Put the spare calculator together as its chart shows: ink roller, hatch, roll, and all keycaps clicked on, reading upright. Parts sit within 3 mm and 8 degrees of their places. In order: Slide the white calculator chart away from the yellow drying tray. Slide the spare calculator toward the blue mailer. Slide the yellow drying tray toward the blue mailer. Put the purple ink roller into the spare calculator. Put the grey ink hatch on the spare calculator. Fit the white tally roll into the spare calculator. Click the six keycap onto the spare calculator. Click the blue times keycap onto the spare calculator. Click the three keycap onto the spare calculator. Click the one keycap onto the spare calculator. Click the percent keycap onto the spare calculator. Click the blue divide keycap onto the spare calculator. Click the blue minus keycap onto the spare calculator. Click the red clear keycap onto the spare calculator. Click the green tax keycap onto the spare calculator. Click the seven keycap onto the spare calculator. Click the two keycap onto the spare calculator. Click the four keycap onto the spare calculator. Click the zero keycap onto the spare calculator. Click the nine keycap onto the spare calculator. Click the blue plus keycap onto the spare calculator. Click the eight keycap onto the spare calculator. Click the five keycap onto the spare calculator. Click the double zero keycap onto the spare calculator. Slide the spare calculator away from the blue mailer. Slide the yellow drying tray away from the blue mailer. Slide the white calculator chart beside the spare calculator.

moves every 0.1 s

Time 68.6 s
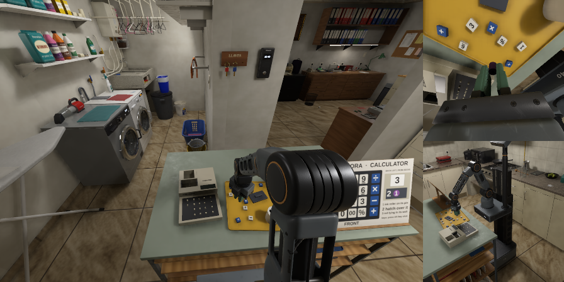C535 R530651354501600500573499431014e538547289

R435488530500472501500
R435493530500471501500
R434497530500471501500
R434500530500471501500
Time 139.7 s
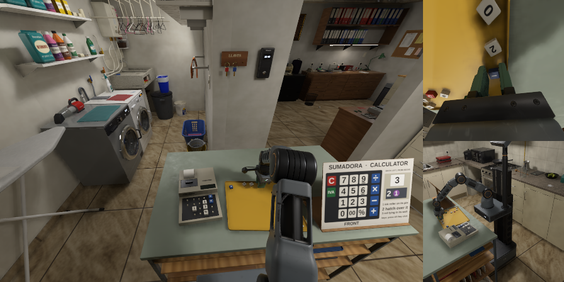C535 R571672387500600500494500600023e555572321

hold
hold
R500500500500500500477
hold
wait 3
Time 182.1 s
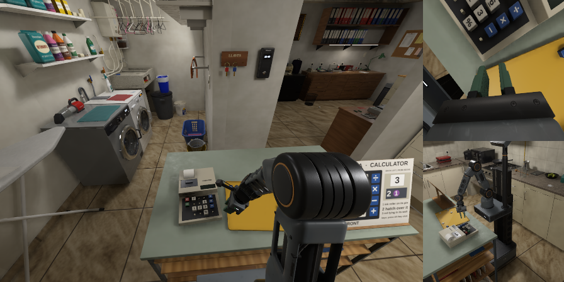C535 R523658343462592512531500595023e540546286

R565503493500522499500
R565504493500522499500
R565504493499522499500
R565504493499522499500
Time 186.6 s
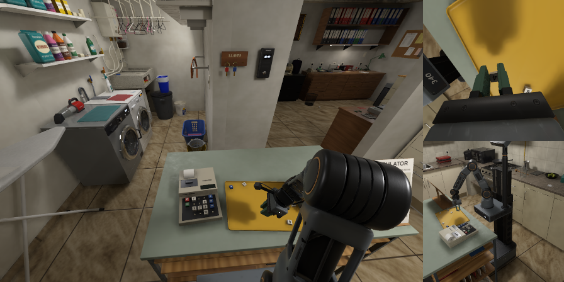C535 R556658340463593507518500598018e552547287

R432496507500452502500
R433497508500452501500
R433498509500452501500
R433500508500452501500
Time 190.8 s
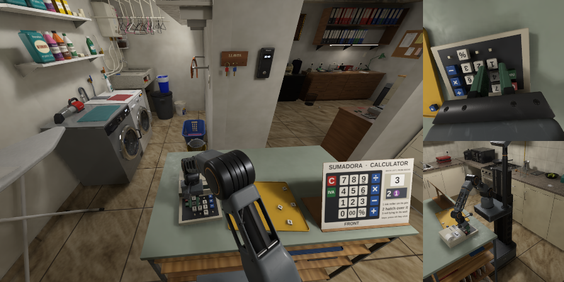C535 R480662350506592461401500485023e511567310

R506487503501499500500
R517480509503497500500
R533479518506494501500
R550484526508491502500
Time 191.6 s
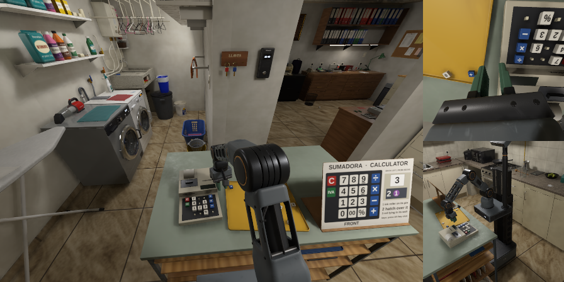C535 R514653368507598480407499464023e528560309

R563511534510489504500
R562516533510489504500
R556521530509489504500
R548524526508491504500
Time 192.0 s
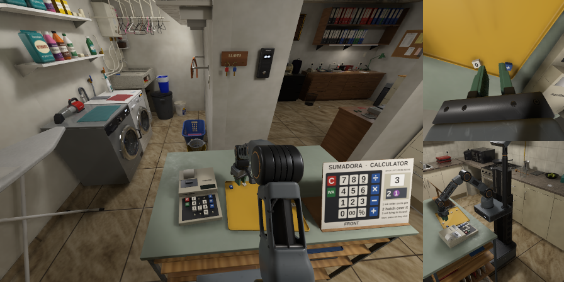C535 R540659382503600494414499449023e539563314

R534524518506494503500
R518521510503497501500
R507514504
R502506502501499500500
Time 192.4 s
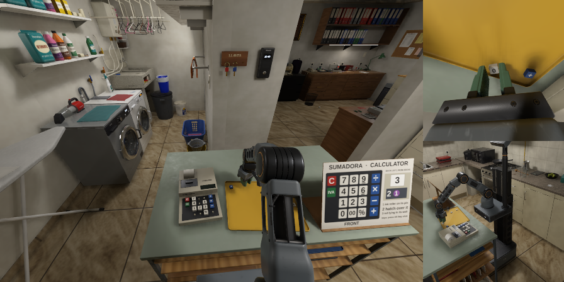C535 R550668387500600499417500444023e545568319

hold
hold
hold
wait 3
R499504500500501500500
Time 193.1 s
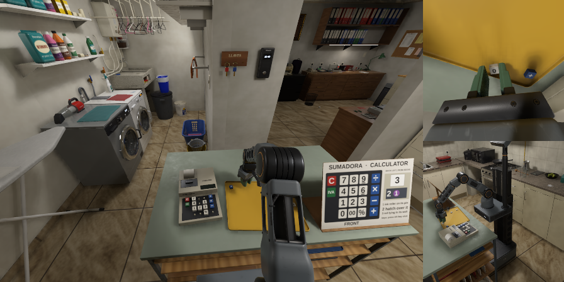C535 R550668387500600500417500444023e545568319

R499508500
R500509500500501500500
R500507500
R500504500
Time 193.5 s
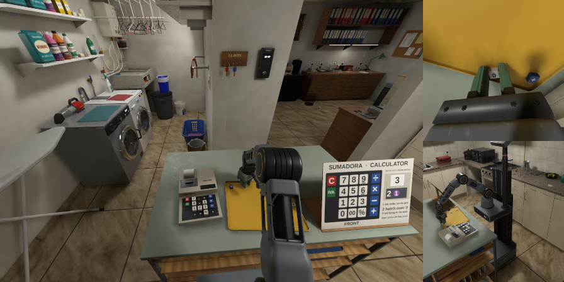C535 R549672387500600500417500445023e545570321

hold
hold
R500500500500500500477
hold
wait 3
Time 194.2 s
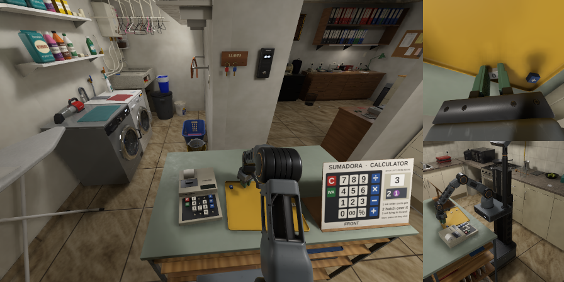C535 R549672387500600500417500445019e545570321

hold
R500498500
R500494500
R496487497500501500500
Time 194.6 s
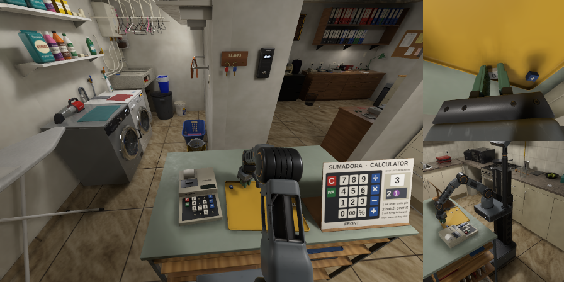C535 R549670387500600500416500445018e545569320

R488480492500502500500
R476478483500504500500
R463480473500507500500
R454484467499509500500
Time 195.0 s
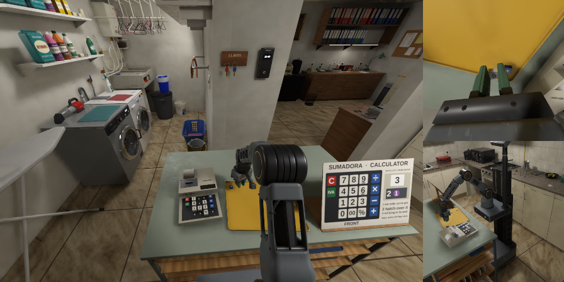C535 R537661378500600501412501452018e540561312

R450488464499509500500
R449492464499509500500
R449494463500510500500
R449496463500510500500
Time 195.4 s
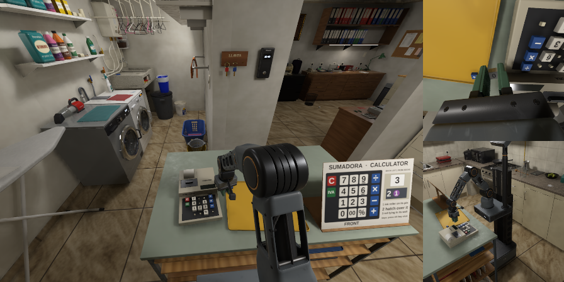C535 R515658362501600501406501465018e531554301

R449498463500509501500
R449499463499509501500
R449501464499509500500
R453503467500509500500
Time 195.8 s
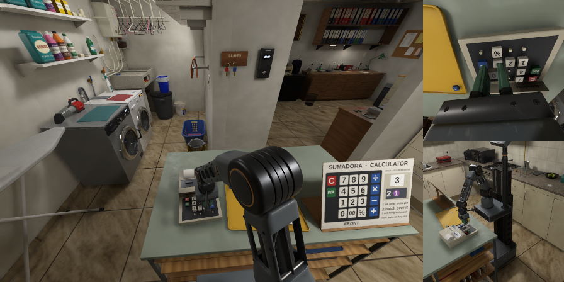C535 R494658347501600500403501478018e524551293

R460506471500508500500
R471507479499505501500
R482508487499503501500
R491506494
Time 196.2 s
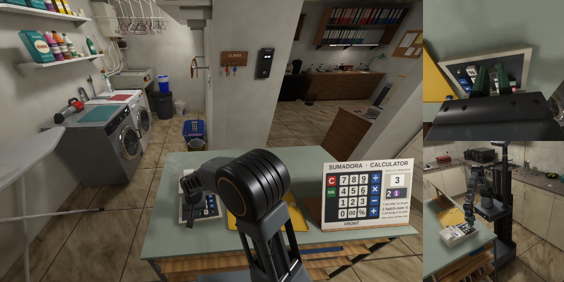C535 R483661339500600500401500485018e518551291

R496503498500501500500
hold
hold
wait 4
R500503500501500500500
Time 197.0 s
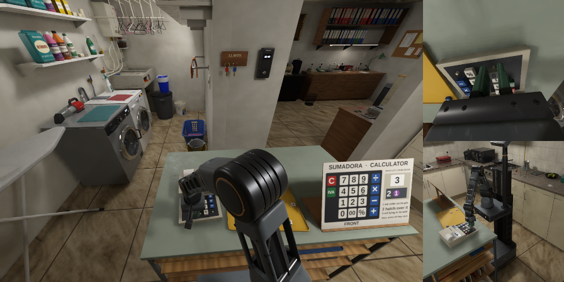C535 R482661339500600500401500485018e517552291

R500506500
R500508499501499500500
R500509500
R500509500
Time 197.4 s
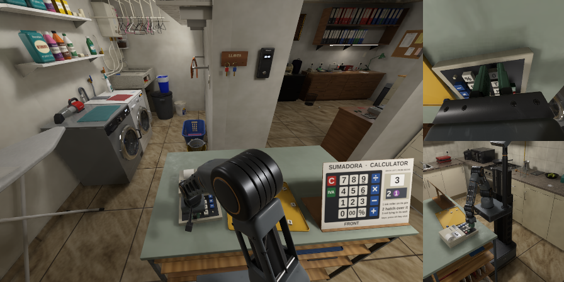C535 R482665339500600501401500484018e516553292

R500509500
R500509500
R500509500500500500500
hold
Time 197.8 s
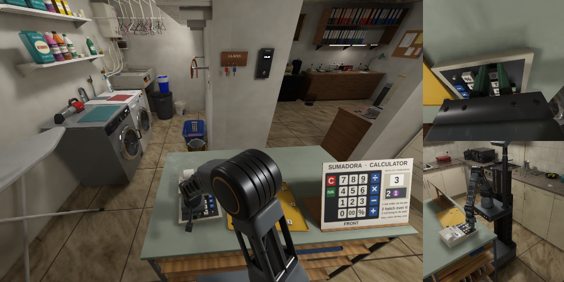C535 R482665339500600502401500484018e516553293

hold
R500504500
R500499500
R500498500
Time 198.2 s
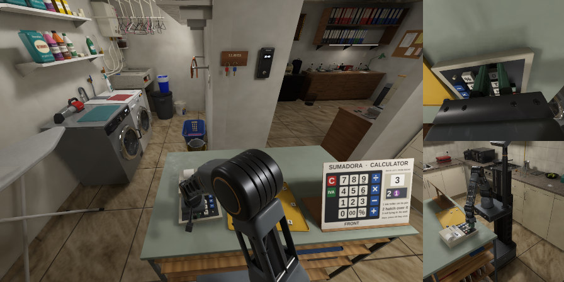C535 R482665339500600502401500484018e516552292

hold
hold
R500498500500500500510
R500498500500500500505
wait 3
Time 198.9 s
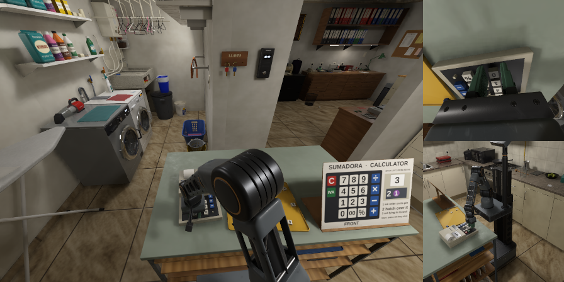C535 R482664339500600502401500484024e516552292

hold
R500498500
R500495500
R509492500500501500500
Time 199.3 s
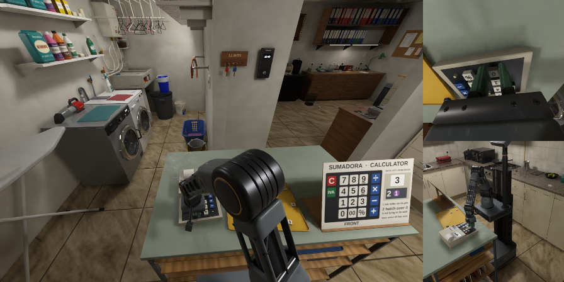C535 R482663339500600502401500484023e517552292

R524490500500503500500
R542491499499504500500
R556495498499505500500
R565498498500507500500
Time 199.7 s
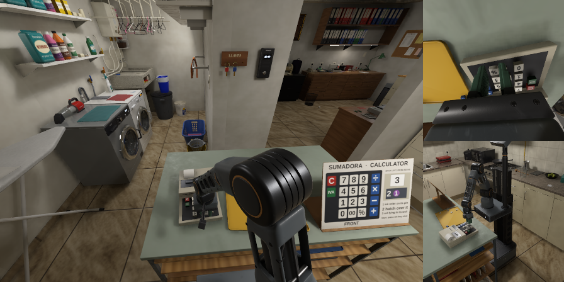C535 R498660338500600501401500490023e526548288

R568500498500507500500
R569501498500507500500
R569503498499507499500
R569503498499507499500
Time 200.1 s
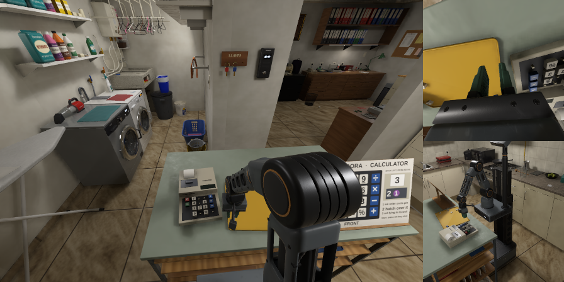C535 R528660338499600501400499500023e536545284

R568504498500506499500
R568505498500506499500
R569506498500507499500
R569507498500507499500
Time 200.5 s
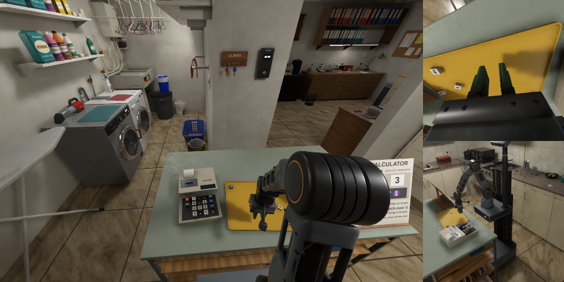C535 R557662337499600501401499510023e546546286

R568507498500507499500
R564509498499506499500
R556510499499505499500
R542510499500504499500
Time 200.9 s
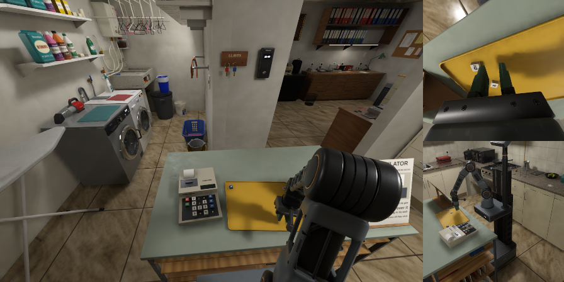C535 R583666336499600500402499519023e558550290

R526509499500503499500
R514507500
hold
hold
